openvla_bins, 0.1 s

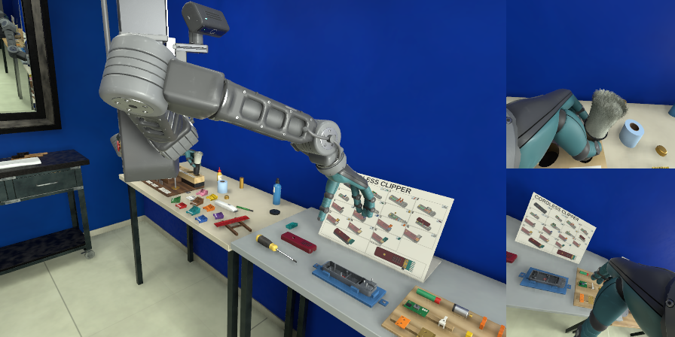R 215 107 747, -3 95 30, 92 -9 38, 96, tips 15 -12 123, 21 106 124, 4 106 125, -13 107 122. L -333 -22 1832, 51 85 -15, -60 22 -77, 16, tips 15 -25 124, 15 -66 126, 7 -45 62, -10 -43 56. Base. Camera 1534, 3 -95 -30

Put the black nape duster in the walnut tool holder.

128 128 128 128 128 128 255 128 128 128 128 128 128 128 128 128 128 128 128 128 129 128 128 128 128 1 128 128 128 128 128 128 128 128 128 128 128 128 128 128 128
